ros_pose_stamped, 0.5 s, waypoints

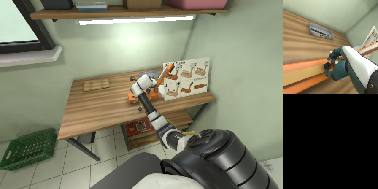R 518 -430 894, 7 -12 -99, 53 -84 14, 32, tips 15 23 124, 24 70 126, 7 70 125, -10 41 62, -22 39 56. Base. Head -34 45. Camera 76 -49 1449, 56 -39 -73, -56 -83 2
pose: {position: {x: 0.5179, y: -0.4300, z: 0.8937}, orientation: {x: 0.959, y: 0.275, z: 0.017, w: 0.070}}
gripper: {position: 0.0317}
thumb: {thumb_x: 0.0151, thumb_y: 0.0233, thumb_z: 0.1245}
index: {index_x: 0.0243, index_y: 0.0702, index_z: 0.1258}
middle: {middle_x: 0.0067, middle_y: 0.0699, middle_z: 0.1254}
ring: {ring_x: -0.0096, ring_y: 0.0410, ring_z: 0.0620}
little: {little_x: -0.0219, little_y: 0.0392, little_z: 0.0555}
base: {forward: 0.0000, left: 0.0000, turn_left: 0.000}
head: {pan: -0.595, tilt: 0.787}

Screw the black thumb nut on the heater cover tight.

pose: {position: {x: 0.5172, y: -0.4308, z: 0.8883}, orientation: {x: 0.731, y: 0.679, z: 0.051, w: 0.056}}
gripper: {position: 0.0313}
thumb: {thumb_x: 0.0152, thumb_y: 0.0235, thumb_z: 0.1245}
index: {index_x: 0.0243, index_y: 0.0703, index_z: 0.1258}
middle: {middle_x: 0.0067, middle_y: 0.0699, middle_z: 0.1253}
ring: {ring_x: -0.0097, ring_y: 0.0403, ring_z: 0.0657}
little: {little_x: -0.0211, little_y: 0.0390, little_z: 0.0590}
head: {pan: -0.592, tilt: 0.788}
